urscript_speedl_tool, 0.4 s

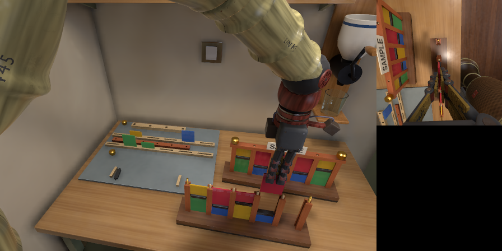R 214 447 412, 0 100 0, -20 0 -98, 4. Base. Camera 1490, -1 57 82, 100 2 0

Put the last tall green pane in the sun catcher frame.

speedl(in_tool([0.000, 0.002, 0.075, -0.02, 0.01, 0.00]), a=5)
rq_move(254)
set_base([0.000, 0.000, 0.000])
